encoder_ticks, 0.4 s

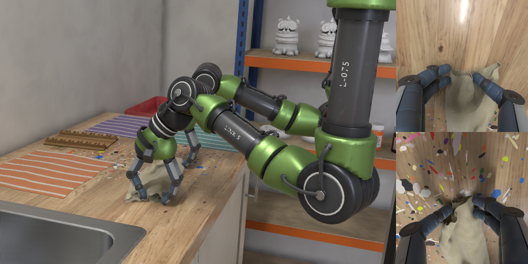R joints -12 -6 117 -8 -72 -168, 475 -151 927, 0 1 -100, -100 0 0, 33, tips 0 -25 144, 12 25 146, -12 25 146. L joints -26 -8 119 -20 -76 -149, 440 89 927, 1 0 -100, 99 11 1, 34, tips 0 25 144, 12 -26 146, -12 -26 146. Torso joints 697. Base. Camera 86 950 1330, 28 -92 -27, -95 -30 5
1911,1979,3383,1958,1226,137,33,0,-25,144,12,25,146,-12,25,146,1755,1956,3404,1815,1185,348,34,0,25,144,12,-26,146,-12,-26,146,697,0,0,2048

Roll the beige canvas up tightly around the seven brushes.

1912,1979,3383,1958,1226,137,25,0,-21,144,12,21,146,-12,21,146,1755,1956,3404,1815,1185,348,26,0,21,144,12,-22,146,-12,-22,146,697,0,0,2048
